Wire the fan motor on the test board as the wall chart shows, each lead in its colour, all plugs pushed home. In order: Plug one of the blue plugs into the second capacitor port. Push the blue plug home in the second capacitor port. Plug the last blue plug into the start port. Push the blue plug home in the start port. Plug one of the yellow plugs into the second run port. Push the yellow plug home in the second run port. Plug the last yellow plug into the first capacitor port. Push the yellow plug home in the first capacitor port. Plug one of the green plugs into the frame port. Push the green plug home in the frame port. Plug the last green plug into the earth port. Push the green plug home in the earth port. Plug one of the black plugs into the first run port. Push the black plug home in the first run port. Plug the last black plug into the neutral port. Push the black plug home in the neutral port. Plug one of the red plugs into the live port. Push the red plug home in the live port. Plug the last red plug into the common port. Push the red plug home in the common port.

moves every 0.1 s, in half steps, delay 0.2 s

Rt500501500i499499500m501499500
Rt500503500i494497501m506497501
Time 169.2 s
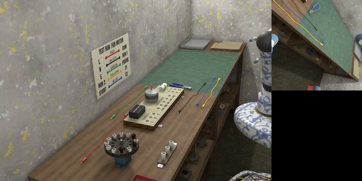C524 R673632664446560559541457581142t500418647i571541647m429541647e647590574

Rt500522506i478487506m522487506
Rt500533507i478487505m522487505
Rt500533505i478487503m522487503
Rt500528501i478487500m522487500
Rt500520498i478487498m522487498
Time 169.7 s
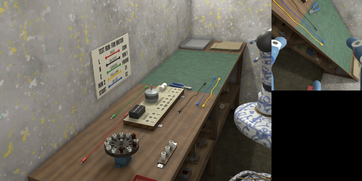C524 R673632664446560559541457581100t500444653i551529652m449529652e647590574

Rt500515497i478488496m522488496
Rt500513495i482490495m518490495
Rt500511495
hold
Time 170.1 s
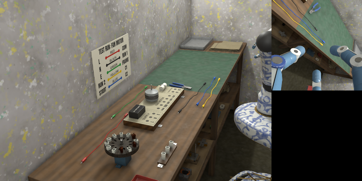C524 R673632664446560559541457581043t500470651i525514649m475514649e647591574

Rt500503498
hold
hold
B501501505
B505503516
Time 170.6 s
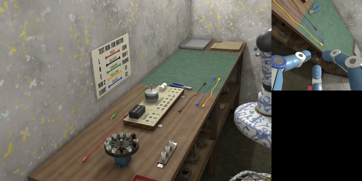C524 R673632664446560559541457581024t500479646i517510647m483510647e647591574

B510506532
B514509546
B517512558
B519513567
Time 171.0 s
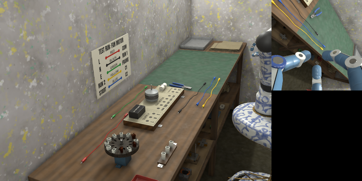C524 R664632664441560554534457584024t500479646i517510647m483510647e645590572

B521514572
B521514571
B520514567
B517512559
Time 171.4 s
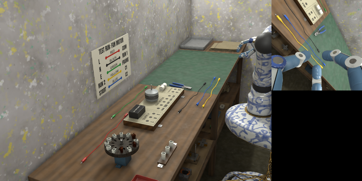C524 R642632661432560541516457589024t500479646i517510647m483510647e642590567

B514509547
B510506532
B505503516
hold
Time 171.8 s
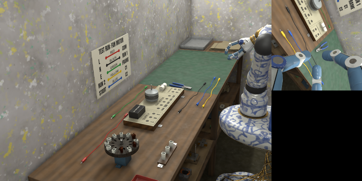C524 R627632655426560531504457590024t500479646i517510647m483510647e640591563

hold
hold
hold
hold
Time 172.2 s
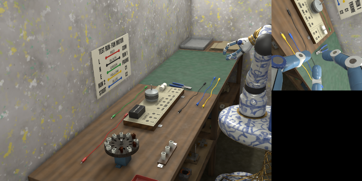C524 R626632655426560531503457590024t500479646i517510647m483510647e640591562

E495500
E478500
E457500
E447500
E458500
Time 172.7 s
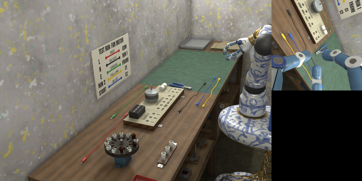C524 R626632655426560531503457590024t500479646i517510647m483510647e640590562

hold
hold
hold
hold
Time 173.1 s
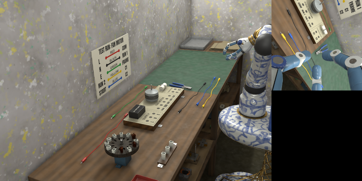C524 R626632655426560531503457590024t500479646i517510647m483510647e640590562

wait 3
R500508500e500508500
R500524500e500524500
R500540500e500538500
R500550500e500544500
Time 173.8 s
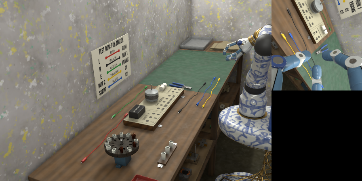C524 R626634655426560531503457590024t500479646i517510647m483510647e640593562

R500552500e502544499
R500546500e502542499
R500540500e500542500
R500532500e498542501
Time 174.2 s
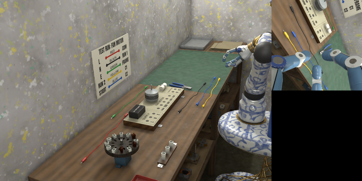C524 R626645655426560531503457590024t500479646i517510647m483510647e640602562

R500518500e498532501
hold
hold
hold
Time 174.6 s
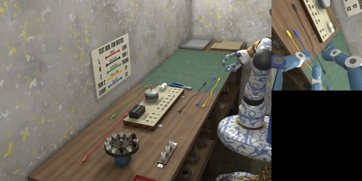C524 R626649655426560531503457590024t500479646i517510647m483510647e640608562

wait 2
R499502503
R501502506494500501500
R500502513487500502500
R500504522480502501500e522474536
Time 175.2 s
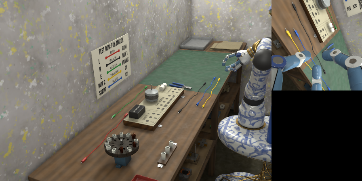C524 R626649655426560531503458591024t500479646i517510647m483510647e640607563

R499508529471502500500e531468551
R496512538464502499500e536462569
R491518546457504498500e535458587
R486526549454504496500e534458603
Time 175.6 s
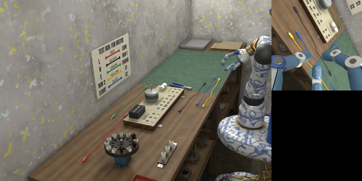C524 R626651660426564520504474597024t500479646i517510647m483510647e646600574

R479536552448502494500e530464619
R471546554445502491500e523474631
R463556551443500488500e513486638
R455564544443498483500
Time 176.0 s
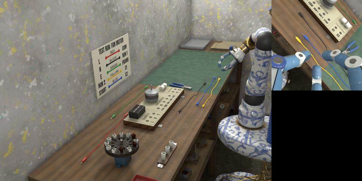C524 R622657670428570497505510599024t500479646i517510647m483510647e653593600

R447570537443498479500
R442576528446498475500
R442580519451496472500
R443580512456496472500
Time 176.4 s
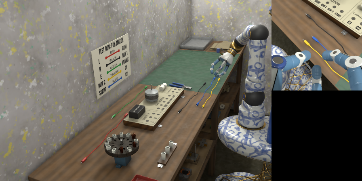C524 R613671678439571465508550586024t500479646i517510647m483510647e652595630

R444578505460496473500
R451572499467496474500
R457562494474498477500
R467552491480498481500
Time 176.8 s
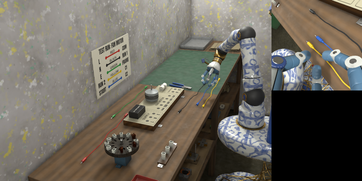C524 R601687679455566440518573566024t500479646i517510647m483510647e644604653

R477540493486498485500
R485526496491500491500
R492510497
R497502499500500500500
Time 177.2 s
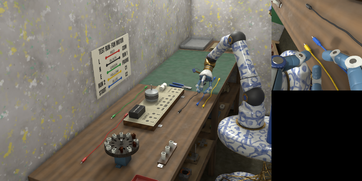C524 R595697678465562430527579556024t500479646i517510647m483510647e639611661

hold
hold
R499500498
R492502488
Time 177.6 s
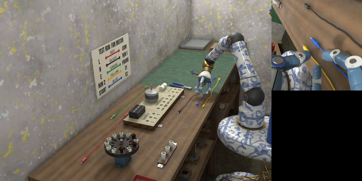C524 R595698677465561429527579555024t500479646i517510647m483510647e638611662

R483508475
R474518459
R469526450
R476528454
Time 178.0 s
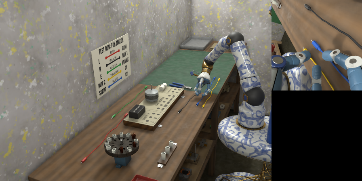C524 R591700672465561429527579555024t500479646i517510647m483510647e637610660

R485528465
R493524477
R498516486
R499508494
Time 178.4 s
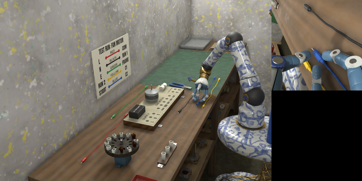C524 R588706665465561429527579555024t500479646i517510647m483510647e635610659

hold
hold
hold
R503504492
R504508485
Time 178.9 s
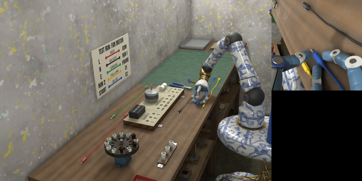C524 R588707664465562429527579555024t500479646i517510647m483510647e635610659

R503510488
R501510493i499503501m499502501
R500510496i499506502m498505503
Ri499510503m496509504
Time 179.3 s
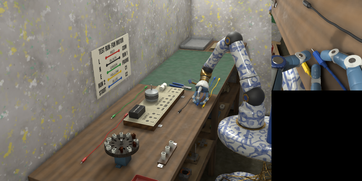C524 R588708662465562430527579555021t500479646i517506645m485506645e635610659

Ri499514504m495513505
Ri500519503m493517505
hold
Ri490497498m510496499
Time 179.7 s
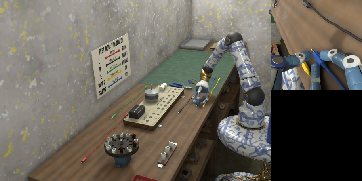C524 R588708662464562430527579555020t500479646i516506647m485507646e635610659

Ri480491488m519491488
Ri481491489
R499504498i486497492m515497490
Ri486500494m515500493
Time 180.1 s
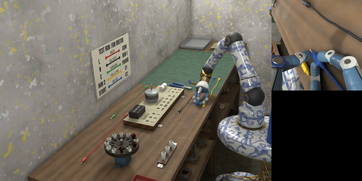C524 R588709662465562430527579555013t500479646i511501644m489501644e635610659

hold
hold
hold
hold
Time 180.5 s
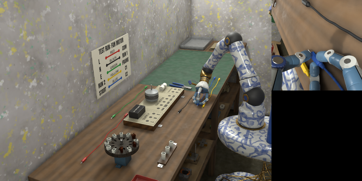C524 R588709662465562429527579555013t500479646i512501644m489502644e635610659

hold
Ri480495488m520495488
Ri479495487
hold
Ri480497488m520497489
hold
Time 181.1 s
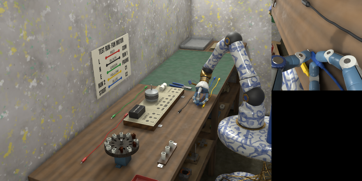C524 R588709662465562430527579555013t500479646i511500644m489500643e635610659

hold
hold
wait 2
R500478500505498502500
R498454501512492503500
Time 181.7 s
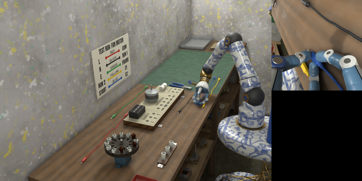C524 R588709662465562430527579555013t500479646i511500643m489500643e635610659

R498440501527482509500
R495438504538472515500
R493438508545466516500
R487444515547466515500
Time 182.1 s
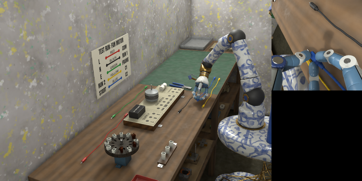C524 R588698662468572438515569571013t500479646i511500643m489500643e638602648

R481458529548466517500
R475474541546466518500
R473486546545466516500
R472488549548468517500
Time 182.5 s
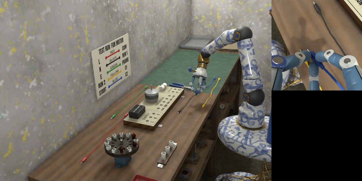C524 R584690669472587458488540591013t500479646i511500643m489500643e640597636

R472488549548468517500
R473486546548468517500
R472486547548468517500
R474486548549466519500
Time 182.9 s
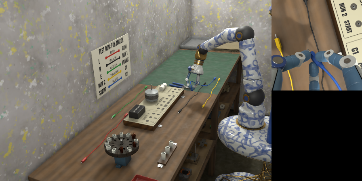C524 R578687680469593482462505593013t500479646i511500643m489500643e641596632

R474486548549466519500
R474488548549468519500
R472490547548468517500
R472494547546468518500
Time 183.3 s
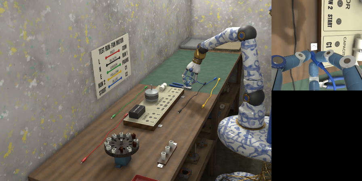C524 R572684690458591506443468576013t500479646i511500643m489500643e643595628

R467502547547466519500
R467510547547468520500
R466520545536478514500
R465528539520488508500
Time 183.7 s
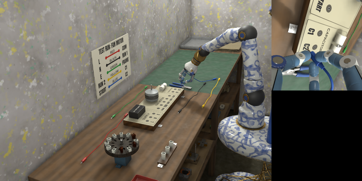C524 R565684701444580524433440544013t500479646i511500643m489500643e643595631

R469530528
R478526515
R489514505501500502500
hold
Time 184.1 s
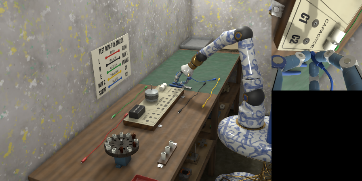C524 R559689707440576527433435535013t500479646i511500643m489500643e641598640

hold
hold
R500504496
R499508489503502501500
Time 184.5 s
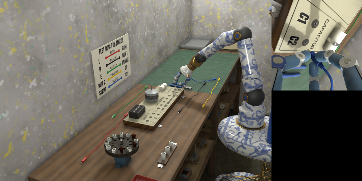C524 R559690707440575527433434535013t500479646i511500643m489500643e641599640

R500510487
R501510488
R498510496
R496510500
